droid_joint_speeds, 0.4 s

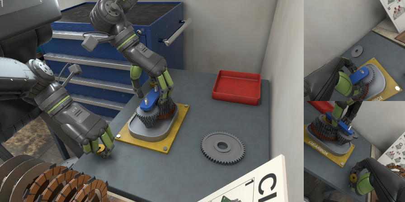R joints 83 30 -134 128 -164 77 -56, 353 -118 14, 0 0 -100, 100 1 0, 20, tips 15 28 124, 24 63 125, 6 63 125, -10 42 56, -22 41 52. L joints 86 22 -110 114 40 -79 105, 440 27 99, -1 1 -100, -100 0 1, 46, tips 15 -16 124, 24 -77 125, 6 -77 125, -10 -40 66, -21 -39 60. Torso joints 462. Base. Camera 653 -393 410, -37 73 -57, 91 40 -8

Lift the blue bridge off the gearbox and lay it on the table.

[0.00, 0.00, 0.00, 0.00, 0.00, 0.00, 0.00, 0.94, 0.000, 0.000, 0.000, -0.001, -0.003, -0.001, 0.001, -0.001, 0.003, 0.000, 0.000, 0.000, -0.001, 0.002, -0.003, -0.01, 0.00, 0.00, -0.01, 0.00, 0.02, -0.01, 0.52, 0.000, 0.000, 0.000, 0.000, 0.000, 0.000, 0.000, 0.000, 0.000, 0.000, 0.000, 0.000, 0.000, 0.000, 0.000, 0.000, 0.000, 0.000, 0.000]
